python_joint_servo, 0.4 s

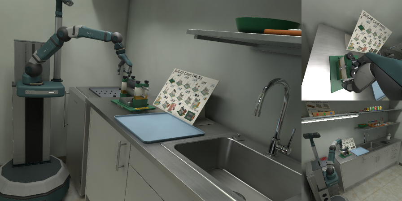R joints -53 34 60 64 0, 434 514 1103, -15 -19 -97, 59 77 -24, 28, tips 15 20 124, 14 84 126, 7 43 75. Torso joints 571. Base. Camera 1955 -131 1371, -84 49 -25, 47 87 12
arm.servo_j([-0.917, 0.586, 1.043, 1.112, 0.000])
arm.gripper.move(0.028)
arm.move_thumb(0.015, 0.020, 0.124)
arm.move_index(0.014, 0.084, 0.126)
arm.move_middle(0.007, 0.043, 0.075)
torso.move(0.571)
base.move(0.000, 0.000, 0.000)

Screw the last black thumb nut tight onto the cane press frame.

arm.servo_j([-0.907, 0.617, 0.993, 1.131, 0.000])
arm.gripper.move(0.023)
arm.move_index(0.015, 0.074, 0.125)
